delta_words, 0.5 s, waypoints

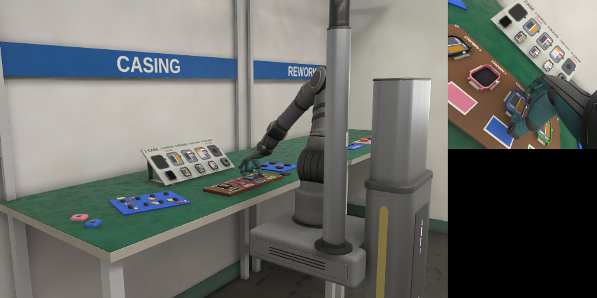R 96 344 1471, -5 100 -6, -76 0 65, 30, tips 13 10 91, 13 68 92, 5 37 61. Base. Camera 364, 0 15 99, 100 2 0

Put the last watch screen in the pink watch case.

R up 25 away 1t500500500i500500500m500500501 B500500500
